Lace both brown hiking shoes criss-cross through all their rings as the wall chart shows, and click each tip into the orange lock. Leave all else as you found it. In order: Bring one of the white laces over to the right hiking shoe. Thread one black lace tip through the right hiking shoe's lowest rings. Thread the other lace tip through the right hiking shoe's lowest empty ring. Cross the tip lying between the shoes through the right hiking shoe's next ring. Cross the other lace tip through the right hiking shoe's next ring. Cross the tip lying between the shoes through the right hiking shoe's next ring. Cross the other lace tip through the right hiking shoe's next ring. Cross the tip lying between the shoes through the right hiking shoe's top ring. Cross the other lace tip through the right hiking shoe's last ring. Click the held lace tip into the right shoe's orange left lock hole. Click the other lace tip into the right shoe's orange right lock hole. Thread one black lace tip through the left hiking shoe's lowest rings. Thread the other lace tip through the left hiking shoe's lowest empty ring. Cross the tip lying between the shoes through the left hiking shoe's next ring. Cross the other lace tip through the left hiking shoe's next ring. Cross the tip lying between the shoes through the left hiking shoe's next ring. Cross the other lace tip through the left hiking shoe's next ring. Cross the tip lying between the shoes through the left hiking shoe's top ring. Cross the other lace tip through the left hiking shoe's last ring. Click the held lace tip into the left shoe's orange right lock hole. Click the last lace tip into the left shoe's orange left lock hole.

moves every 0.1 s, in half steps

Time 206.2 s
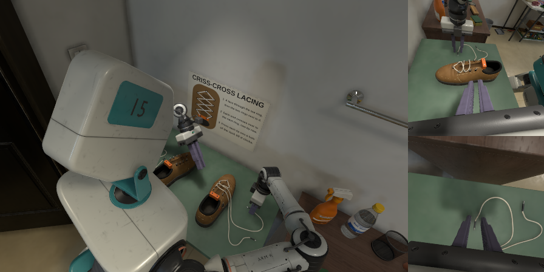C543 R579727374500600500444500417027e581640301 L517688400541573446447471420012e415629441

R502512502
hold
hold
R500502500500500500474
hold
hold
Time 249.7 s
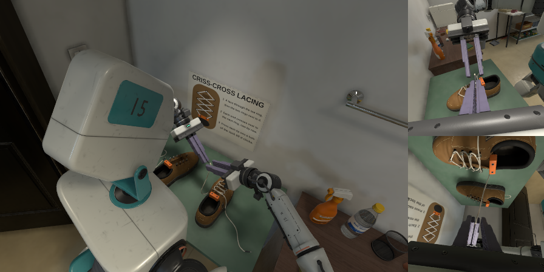C543 R523668390440550563428500431026e584640275 L520669394556558441427500432003e407633441

R492502507 L500500500
hold
hold
hold
hold
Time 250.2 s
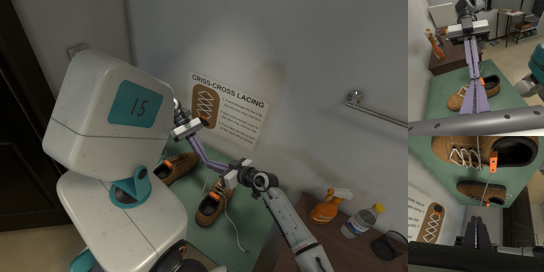C543 R522668391441550563427500432004e584639276 L520669394556558440427500432003e407633441

hold
hold
hold
hold
hold
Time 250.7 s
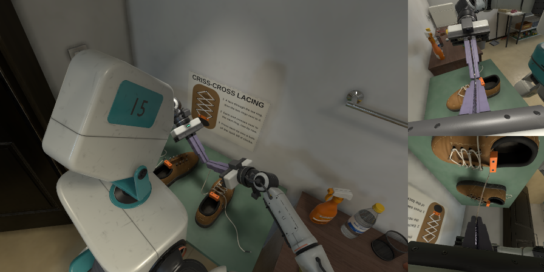C543 R522668391441550563427500432003e584639276 L520669394556558440427500432003e407633441

hold
hold
hold
hold
hold
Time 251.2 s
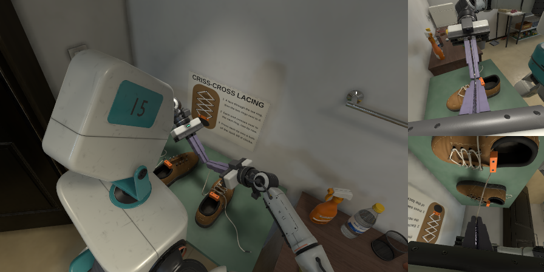C543 R522668391441550563427500432003e584639276 L520669394556558440427500432003e407633441

L500500500500498500511
hold
L500500500500500500500
hold
L500500500
